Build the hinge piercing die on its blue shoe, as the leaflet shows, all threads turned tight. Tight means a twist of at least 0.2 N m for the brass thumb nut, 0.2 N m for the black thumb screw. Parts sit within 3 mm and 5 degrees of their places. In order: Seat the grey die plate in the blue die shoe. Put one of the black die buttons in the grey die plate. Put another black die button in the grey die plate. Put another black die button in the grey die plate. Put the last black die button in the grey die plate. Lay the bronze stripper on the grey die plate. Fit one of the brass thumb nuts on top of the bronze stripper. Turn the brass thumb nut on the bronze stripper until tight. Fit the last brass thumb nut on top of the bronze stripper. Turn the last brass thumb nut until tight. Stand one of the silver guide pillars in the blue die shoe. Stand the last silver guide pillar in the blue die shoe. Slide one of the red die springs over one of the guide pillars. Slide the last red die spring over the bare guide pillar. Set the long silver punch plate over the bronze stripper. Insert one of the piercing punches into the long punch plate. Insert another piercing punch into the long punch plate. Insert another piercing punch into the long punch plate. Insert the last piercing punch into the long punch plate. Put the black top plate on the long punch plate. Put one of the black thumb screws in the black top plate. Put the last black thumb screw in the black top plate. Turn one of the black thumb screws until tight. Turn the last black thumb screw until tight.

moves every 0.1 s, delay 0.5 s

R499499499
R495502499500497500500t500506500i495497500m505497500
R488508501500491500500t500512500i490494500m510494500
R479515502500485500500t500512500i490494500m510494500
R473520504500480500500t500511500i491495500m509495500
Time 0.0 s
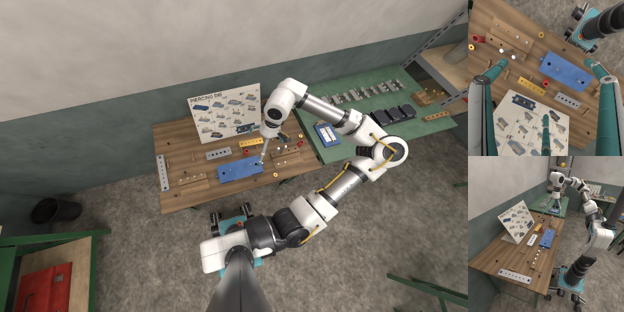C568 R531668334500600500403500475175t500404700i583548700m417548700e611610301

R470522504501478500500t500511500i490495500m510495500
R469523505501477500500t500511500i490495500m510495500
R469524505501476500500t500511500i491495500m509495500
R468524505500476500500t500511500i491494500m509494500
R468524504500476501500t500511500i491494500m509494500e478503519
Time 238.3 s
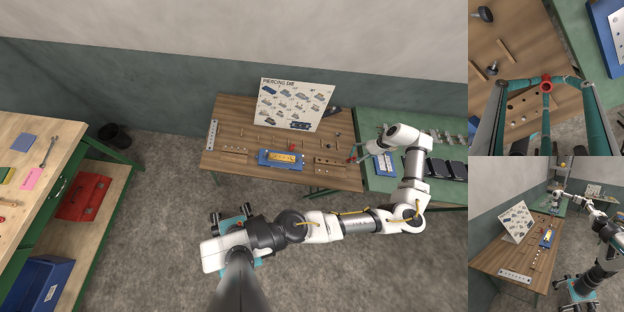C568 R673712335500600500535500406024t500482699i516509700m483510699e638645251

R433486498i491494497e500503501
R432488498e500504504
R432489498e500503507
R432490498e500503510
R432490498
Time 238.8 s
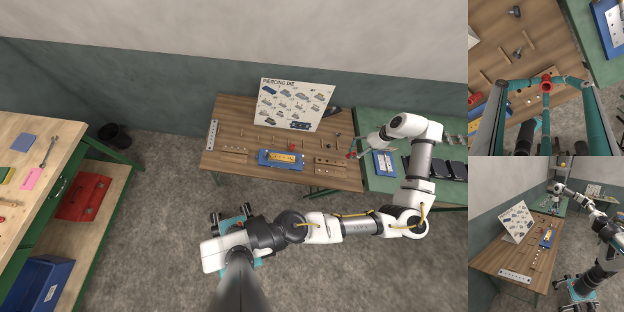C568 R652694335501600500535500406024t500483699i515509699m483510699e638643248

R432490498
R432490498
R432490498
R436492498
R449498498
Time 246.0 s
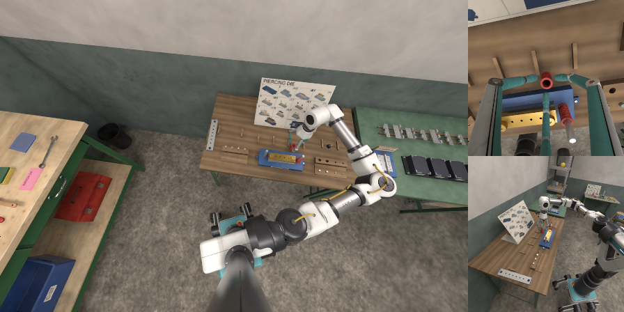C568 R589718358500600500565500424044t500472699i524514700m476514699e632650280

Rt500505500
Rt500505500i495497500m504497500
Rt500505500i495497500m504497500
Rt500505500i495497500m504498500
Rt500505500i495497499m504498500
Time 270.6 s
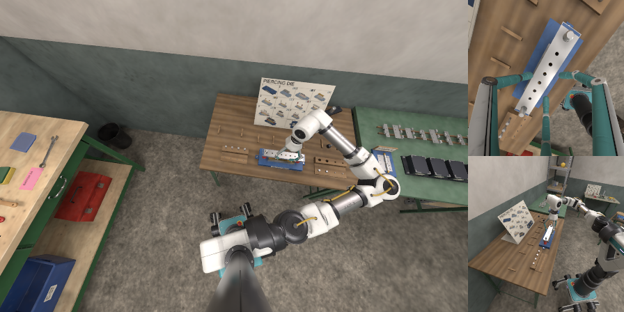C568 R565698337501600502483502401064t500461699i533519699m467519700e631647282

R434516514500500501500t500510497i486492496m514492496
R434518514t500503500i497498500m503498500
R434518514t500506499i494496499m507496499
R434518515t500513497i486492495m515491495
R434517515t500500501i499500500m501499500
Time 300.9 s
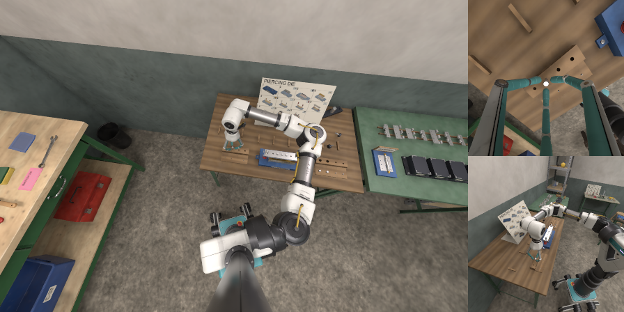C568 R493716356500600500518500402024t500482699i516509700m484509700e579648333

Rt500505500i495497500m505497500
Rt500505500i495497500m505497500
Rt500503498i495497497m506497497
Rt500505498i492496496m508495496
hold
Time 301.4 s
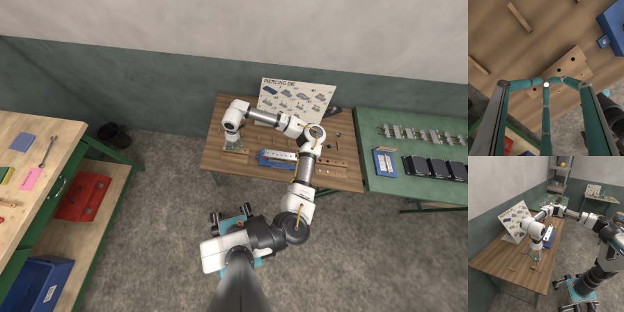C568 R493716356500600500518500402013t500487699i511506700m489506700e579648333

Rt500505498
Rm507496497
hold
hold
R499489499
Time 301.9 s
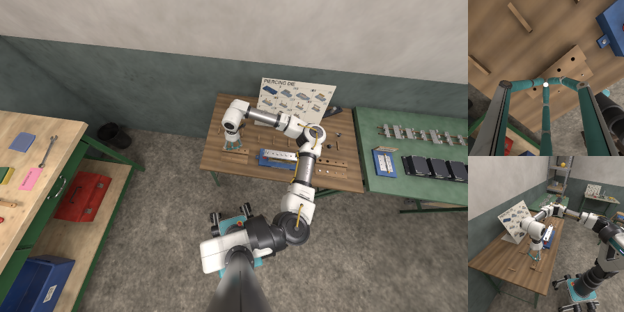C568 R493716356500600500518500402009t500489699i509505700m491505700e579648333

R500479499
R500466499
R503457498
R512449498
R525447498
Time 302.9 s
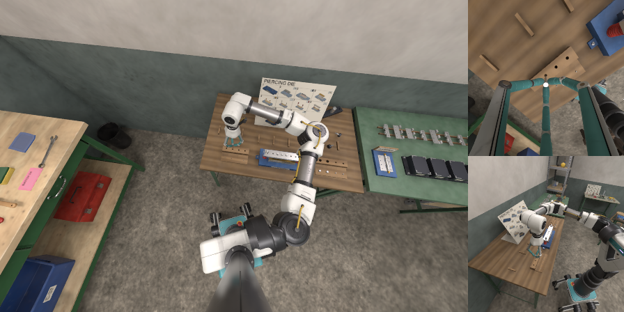C568 R496701356500600500518500402009t500489699i509505700m491506700e582641332

R569495496
R569495495
R569495492
R568495487
R566495481
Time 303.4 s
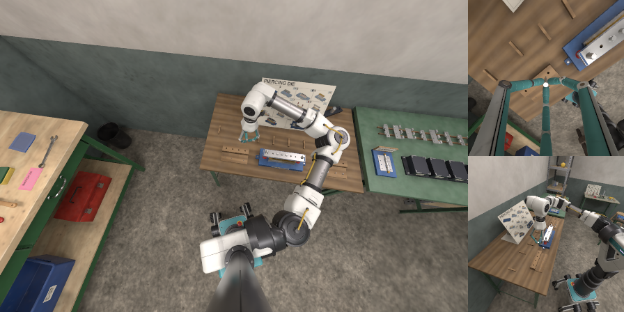C568 R520691356499600500518501402009t500489699i509505700m491506700e602639320

R564495474
R562495468
R559497465
R554501465
R540510473
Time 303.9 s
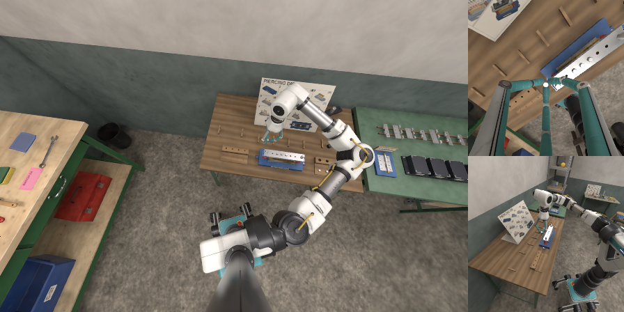C568 R551689352499600500518501402009t500489699i509505700m491506700e620642302

R524517483
R510516492
hold
hold
hold
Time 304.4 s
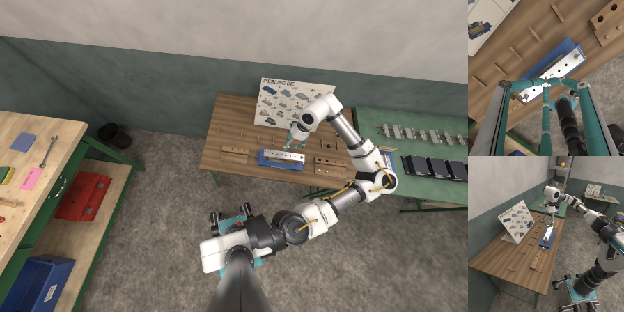C568 R573689340500600501518501402009t500489699i509505700m491506700e633646278

hold
R499500499501500502500
R500501499502500503500
R500503498502500503500
R500503498
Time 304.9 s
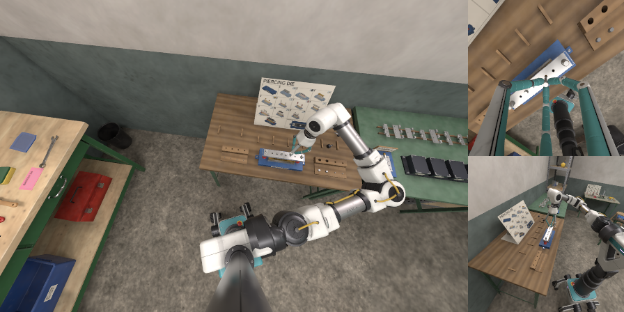C568 R578694337500600500518500402009t500489699i509505700m491506700e634647274

R499503499
R499503499
R499502499
hold
hold
hold
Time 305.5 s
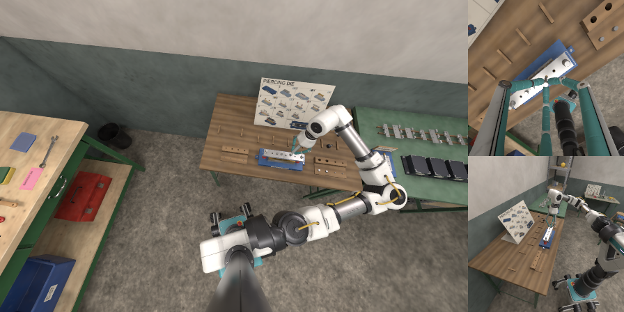C568 R578695337497600502518502402009t500489699i509505700m491506700e635647271

R499507498
R499516498
R499520498
R499518499
R499513499
R499509499t500503499i495496498m506496498
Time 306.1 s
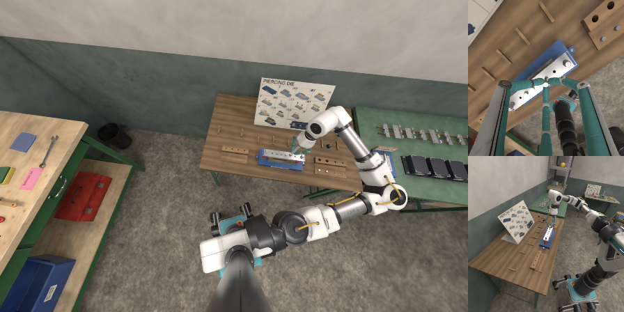C568 R578696337497600502518502402009t500489699i509505700m491506700e635647271

Rt500501499i498499499m502499499
Rt500499500i500501500m499500500
Rt500499500i501501500m499501500
Rt500498500i502501500m498501500
Rt500498500i502501500m498501500
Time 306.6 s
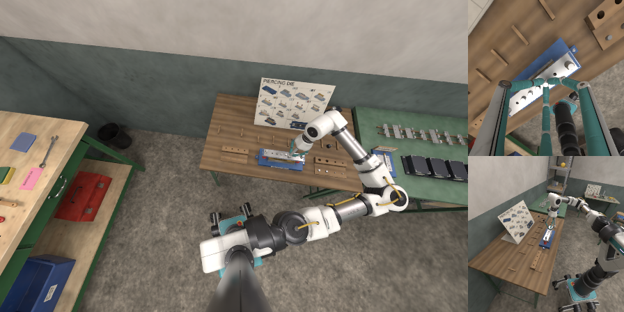C568 R577704337497600502518502402009t500489699i509505700m491505700e636648269

Rt500497500i503501500m498501500
Rt500498500i503502500m497502500
Rm498501500
hold
hold
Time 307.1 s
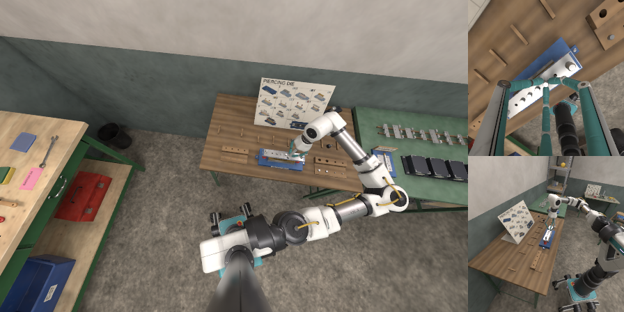C568 R577705337497600502518502402013t500486699i511506700m489507700e636648269

R499493499t500500501
R499486499
R499475499
R499469499
R499469499
R499475499
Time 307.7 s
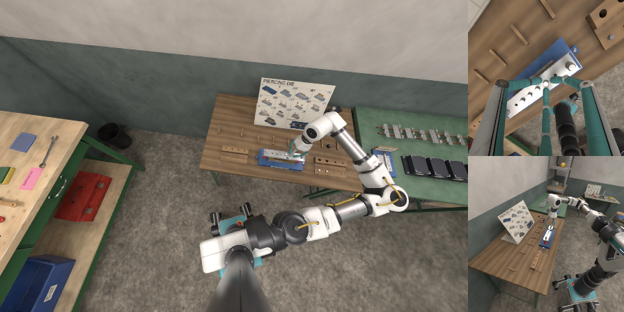C568 R577705337497600502518503402020t500484699i514508700m486508700e636648269

R499484498
hold
hold
hold
hold
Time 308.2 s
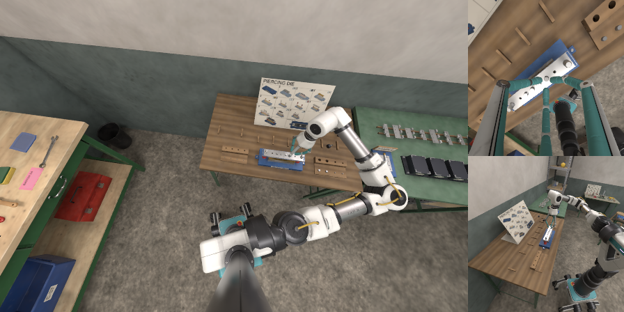C568 R577695338497600502518503402020t500484700i514508700m486508700e635647271

B500498500
B498493502
B496485504
B494477506
R503500500500500501500 B492470507
B490463509
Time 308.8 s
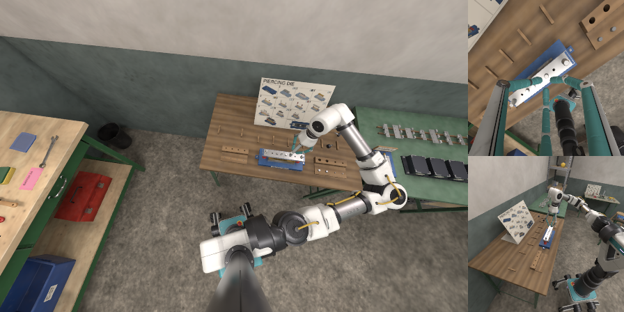C568 R578692337497600502518503402020t500484700i514508700m486508700e635647272

R501499499 B488457511
B486452513
B485447514
B484442515
B483438516
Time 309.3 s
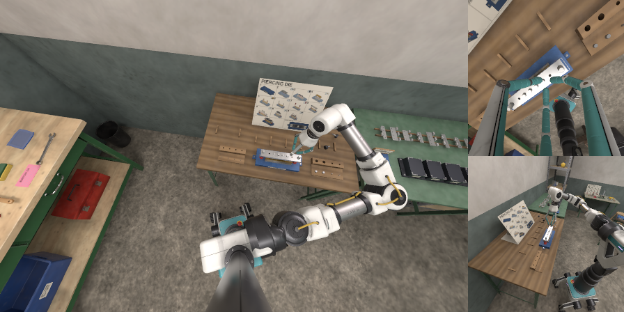C568 R580692338497600502518502402020t500484700i514508700m486508700e638647271

B483435517
B483433517
B482432517
B481432518
B482433518
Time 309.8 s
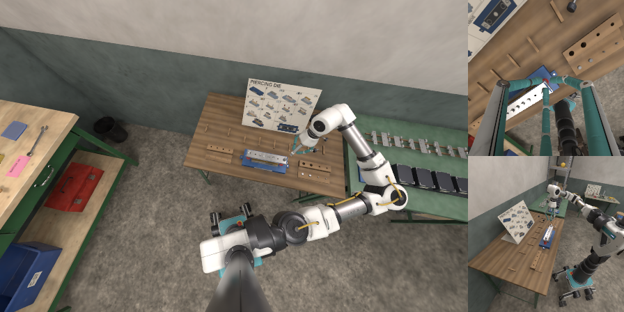C568 R579692338497600502518502402020t500484700i514508700m486508700e640647272

B483434517
B483437516
B484440515
B485445514
B486450513
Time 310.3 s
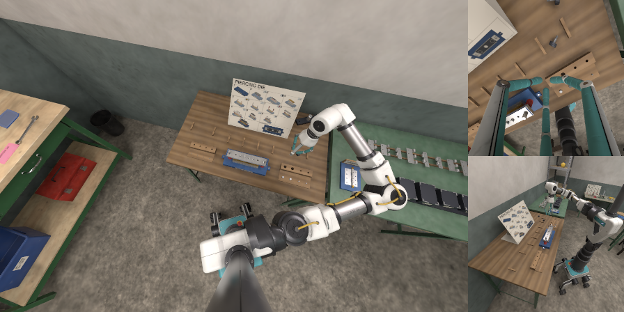C568 R578692338496600502518503402020t500484700i514508700m486508700e639647273

B487456512
B490462510
B492468508
B493475506
B495483504
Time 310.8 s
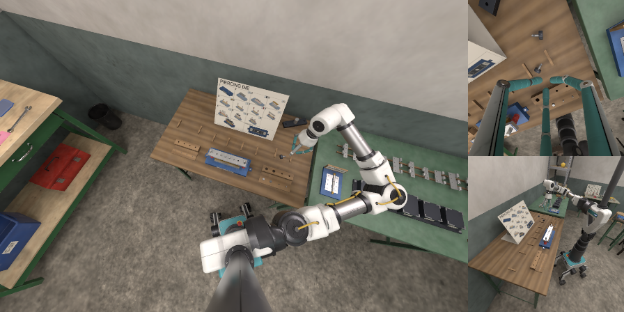C568 R577692337496600502518503402020t500484700i514508700m486508700e634647272

B497491502
hold
hold
hold
hold
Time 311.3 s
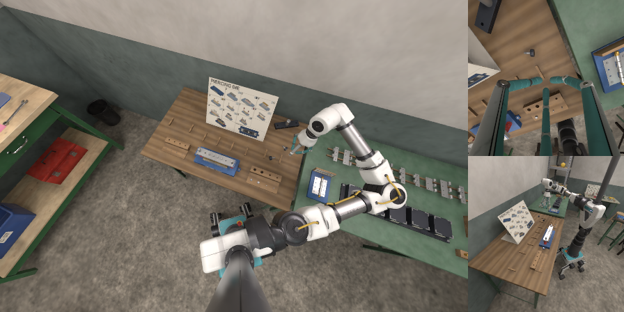C568 R576692337496600502518503402020t500484700i514508700m486508700e634647272

hold
R502502509500501500500t500498500i501501500m498501500
R503505521500502500500t500492500i506504500m494504500
R504510539500504499500t500490500i508505500m492505500
R505514553500505499500
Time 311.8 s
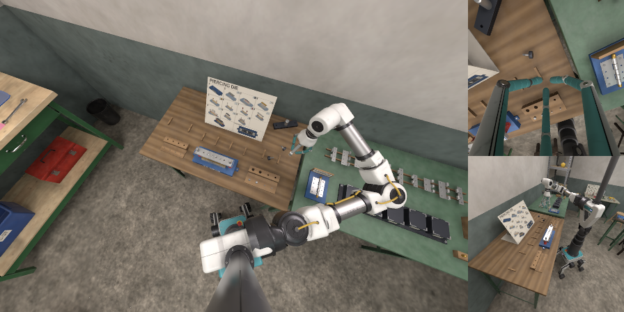C568 R577692337497600502518503402020t500484700i514508700m486508700e635647272

R506517561500506499500
R507518565500506499500
R507518566500507499500
R507518566500507499500
R507518566501507498500e472501544
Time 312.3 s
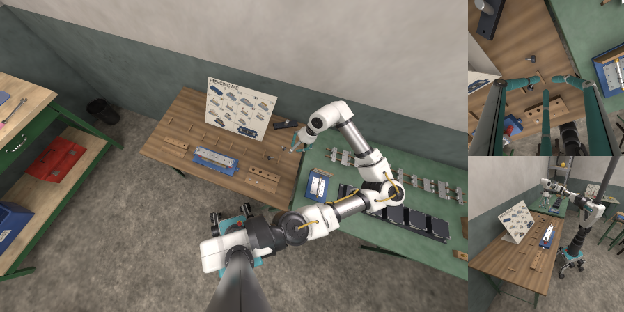C568 R579694346497600502515502401036t500475700i521512700m479512700e633647279

R507519566501507498500e469501544
R507518566501506498500e465500545
R506517564501506498500
R505513554501505498500
R504509541502504499500
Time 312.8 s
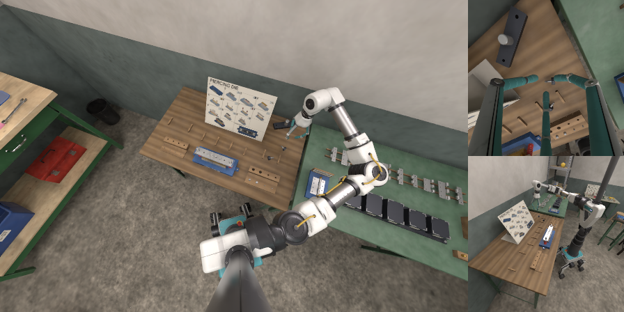C568 R582702373497600500506500400040t500474700i522513700m477513700e623648297

R503505523502503499500
hold
hold
hold
hold
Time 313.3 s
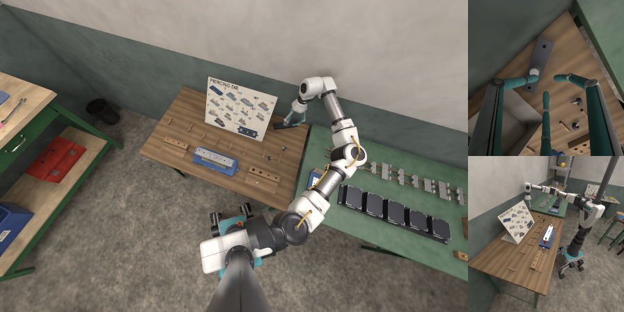C568 R586710398499600499497499400040t500474700i522513700m477513700e609647313

hold
R497502499498499501500
R495507499
R495516499
R496522500498499500500
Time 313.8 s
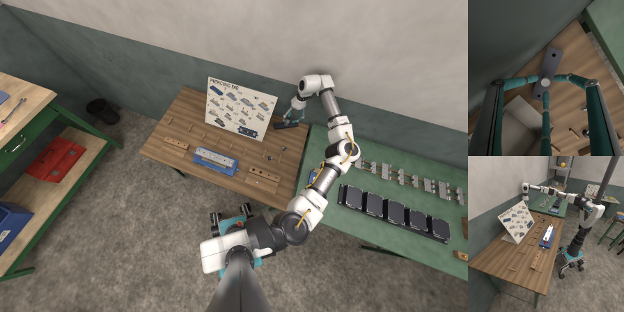C568 R587711403501600502495502400040t500474700i522513700m477513700e608648315

R498522499
R499517499
R500511499
hold
hold
Rt500504500i497498500m503498500
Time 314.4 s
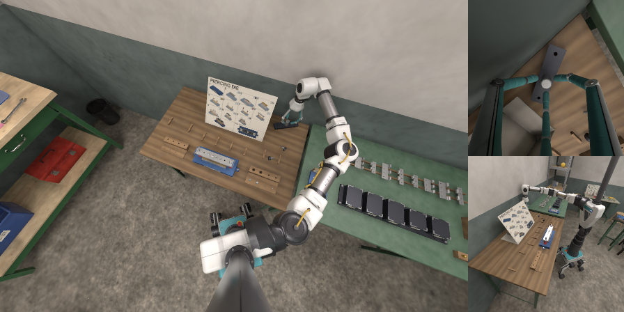C568 R586718403501600501495501400040t500474700i522513700m477513700e608650316

Rt500506500i495497500m505497500
Rt500506500
Rt500506500i495497500m505497500
Rt500506500i495497500m505497500
Rt500506500i495497500m505497500
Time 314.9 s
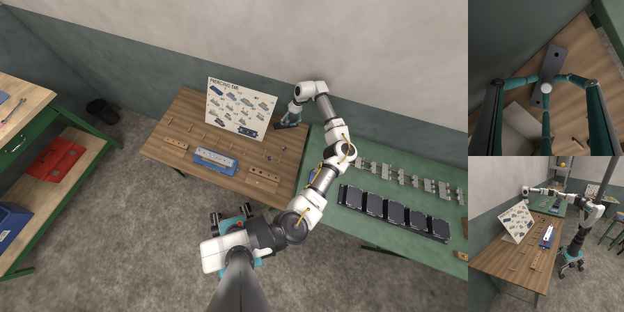C568 R586721403501600501495501400038t500475700i522513700m478513700e608651315

Rt500501500i499499500m505497500
Rt500507497i492495497m508495497
Rt500517493i480488491m519489491
Rt500526490i468482485m530483485
Rt500524491i470483486m529484486
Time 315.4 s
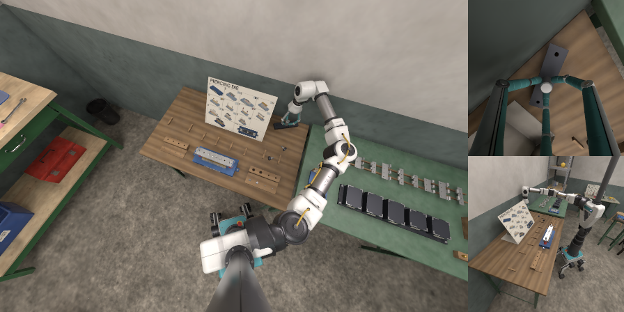C568 R586721403501600501495501400020t500484699i515509700m486508700e608651315

Rt500520493i475485489m524486489
Rt500522492i472483487m528484487
Rt500525490i468482485m531483485
Rt500526490i467481484m532482484
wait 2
R499490498
R497482495
R491476480499501501500
R482472462499503501500
R475475446499505501500
R471474438499506500500
R470477436499506500500
R469478435499506500500
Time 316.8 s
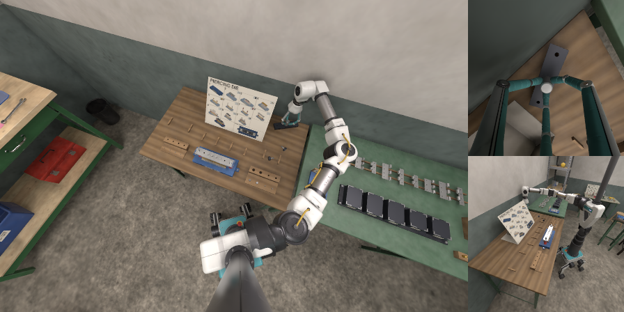C568 R585719402501600501495501400018t500486699i514509699m487508700e609650313

R466480436499506500500
R463480439499507501500
R457480443499507501500
R452479448500507501500e501495498
R446479454499507500500e494494509
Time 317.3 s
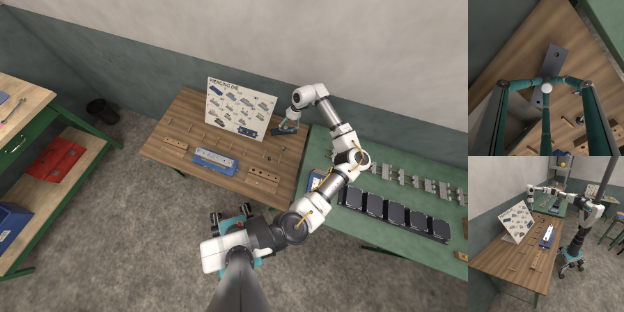C568 R573710378501600500487501401018t500486699i514509699m487508699e619649301

R442479460499508500500
R437479467499508500500
R434480474499508500500
R432479480500507500500
R431480484500507500500e458492541
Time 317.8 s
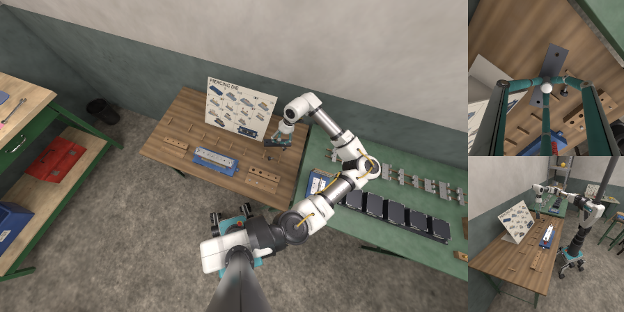C568 R556704356500600501478501403018t500486699i514509700m487508699e621648298

R431480488500507500500e454489540
R431480488500507500500
R431480489500507500500
R431480488500507501500e445483531
R431480488500507501500e444476526
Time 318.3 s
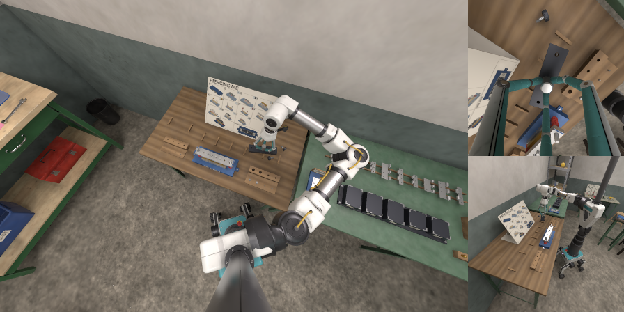C568 R529698346501600501467501406018t500486699i514509700m487508700e608645314

R431480488500507501500e443475522
R431480489500507500500e441478519
R431482489500507500500
R433490489501507500500
R439500489501507501500
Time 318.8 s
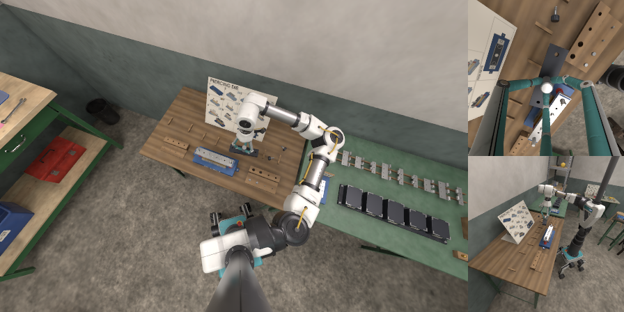C568 R504692342501600500459500409018t500486699i514509700m487508700e585639330

R456512492
R476518495
R492515497
R499507498
hold
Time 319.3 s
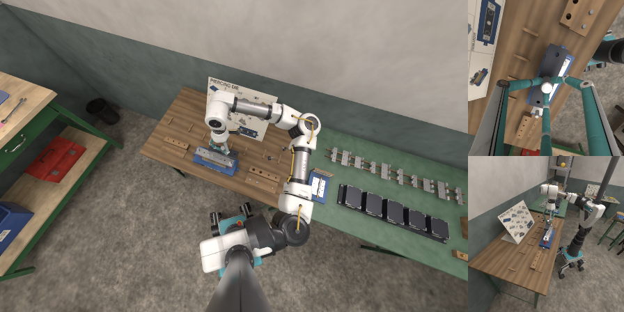C568 R473688339501600500449501414018t500486699i514509700m487508699e559632338

R500496498500500500500
hold
hold
hold
hold
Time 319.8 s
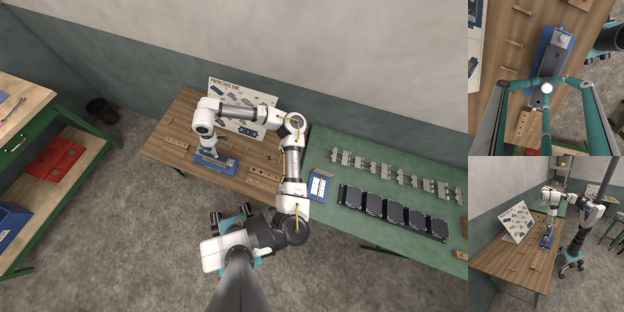C568 R467694338500600500447500415018t500486699i514509700m487508699e555635339

R498495498
hold
hold
hold
hold
R500497499
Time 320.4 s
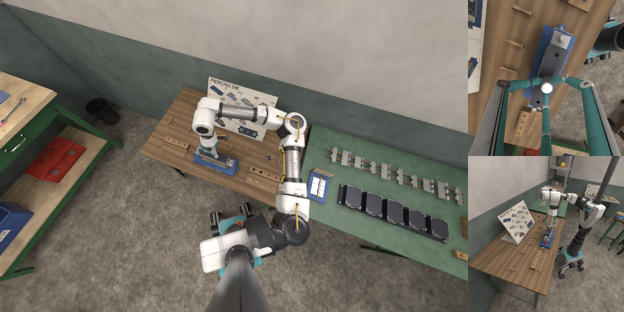C568 R467694338501600500447500415018t500486699i514509700m487508700e555635339

R500498499499500500500
R500499499
R500499499
R499500498
R499500498
R499501498
